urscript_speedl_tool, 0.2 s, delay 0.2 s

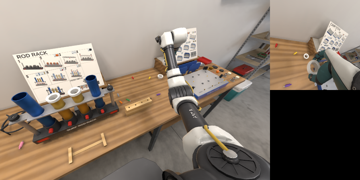R 231 360 674, 0 100 0, 20 0 98, 47, tips 15 16 124, 24 78 125, 5 80 125, -10 42 56, -22 42 51. Base. Head -28 42. Camera 649, 1 70 72, 100 -2 0

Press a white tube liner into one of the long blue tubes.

speedl(in_tool([0.071, -0.010, -0.210, 0.01, 0.02, 0.16]), a=5)
rq_move(169)
set_thumb([0.000, 0.000, 0.000])
set_index([0.000, 0.000, 0.000])
set_middle([0.000, 0.000, 0.000])
set_ring([0.000, 0.000, 0.000])
set_little([0.000, 0.000, 0.000])
set_base([0.000, 0.000, 0.00])
set_head([0.00, 0.00])
